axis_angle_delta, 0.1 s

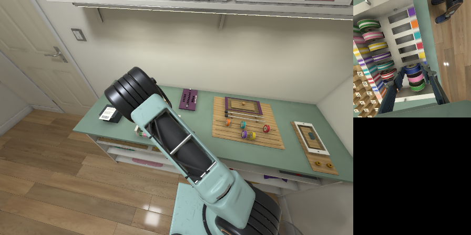R 426 420 862, 10 0 -100, -99 -1 -10, 52. Base. Camera -6 151 1563, 62 13 -78, 20 -98 0

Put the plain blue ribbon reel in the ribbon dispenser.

position: 0.0 0.0 -0.1; gripper: 6.7
base: 0.0 0.0 0.0
